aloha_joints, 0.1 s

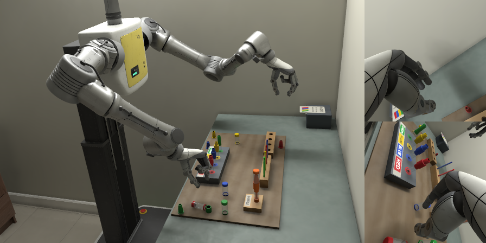R joints 63 90 -102 113 -136 2 -174, 483 -377 93, 36 -13 -93, 48 87 7, 20, tips 14 25 134, 16 75 136, 7 47 80, -11 44 71. L joints 53 17 -35 92 19 -96 49, 740 61 257, 0 0 -100, -100 0 0, 30, tips 15 -28 134, 26 -73 135, 7 -74 135, -11 -44 71. Torso joints 851. Camera 770 -1354 793, -30 86 -42, 95 28 -10
[0.931, 0.294, -0.614, 1.605, 0.337, -1.671, 0.854, 0.29, 0.015, -0.028, 0.134, 0.026, -0.073, 0.135, 0.007, -0.074, 0.135, -0.011, -0.044, 0.071, 1.102, 1.575, -1.789, 1.964, -2.368, 0.031, -3.036, 0.19, 0.014, 0.025, 0.134, 0.016, 0.075, 0.136, 0.007, 0.047, 0.080, -0.011, 0.044, 0.071, 0.851]

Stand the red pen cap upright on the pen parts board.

[0.932, 0.295, -0.613, 1.605, 0.338, -1.672, 0.854, 0.28, 0.015, -0.028, 0.134, 0.026, -0.073, 0.135, 0.007, -0.073, 0.135, -0.011, -0.043, 0.071, 1.170, 1.566, -1.914, 1.916, -2.488, -0.078, -3.043, 0.15, 0.014, 0.027, 0.134, 0.016, 0.075, 0.135, 0.007, 0.047, 0.081, -0.011, 0.043, 0.071, 0.851]
